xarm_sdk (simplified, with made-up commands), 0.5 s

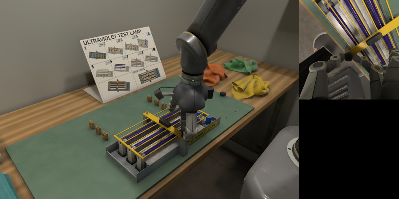R 404 -12 111, 2 -2 -100, 73 -68 3, 22, tips 0 -25 175, 30 117 163, 0 20 176, -30 118 162. Base. Camera 82 494 565, 59 -63 -50, -72 -69 1
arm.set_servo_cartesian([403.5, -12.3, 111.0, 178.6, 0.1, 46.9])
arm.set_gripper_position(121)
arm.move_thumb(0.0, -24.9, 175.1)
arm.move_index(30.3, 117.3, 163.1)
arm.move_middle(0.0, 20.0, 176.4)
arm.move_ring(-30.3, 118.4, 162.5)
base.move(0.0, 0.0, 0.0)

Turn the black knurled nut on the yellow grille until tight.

arm.set_servo_cartesian([402.7, -13.4, 111.4, 178.6, 0.1, 0.3])
arm.set_gripper_position(39)
arm.move_thumb(0.0, -6.6, 168.3)
arm.move_index(30.3, 101.9, 173.4)
arm.move_middle(0.0, -4.7, 166.6)
arm.move_ring(-30.3, 106.3, 170.9)
